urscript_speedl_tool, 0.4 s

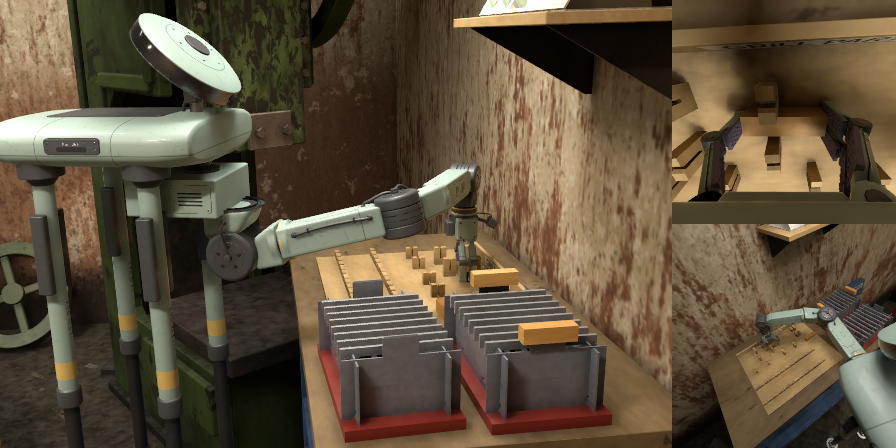R 310 603 1757, 0 100 0, 5 0 -100, 89. Base. Camera 630, -1 26 97, 100 3 0

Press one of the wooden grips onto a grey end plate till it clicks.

speedl(in_tool([0.000, 0.000, -0.023, 0.00, 0.00, 0.00]), a=5)
rq_move(86)
set_base([0.000, 0.000, 0.000])
